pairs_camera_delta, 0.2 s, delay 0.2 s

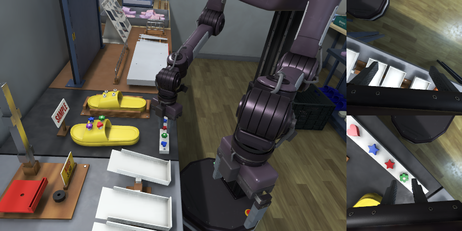R -32 47 933, -8 81 59, 78 42 -46, 31. L 123 164 494, -8 80 59, 37 57 -73, 110. Base. Camera 650, 8 -81 -59

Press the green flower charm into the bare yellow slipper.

R: position x=-2 y=+15 z=+11 | L: position x=+0 y=+0 z=+0 rotation rx=-0.1 ry=+0.0 rz=+0.0 | base forward=+0 left=+0 turn_left=+0.0
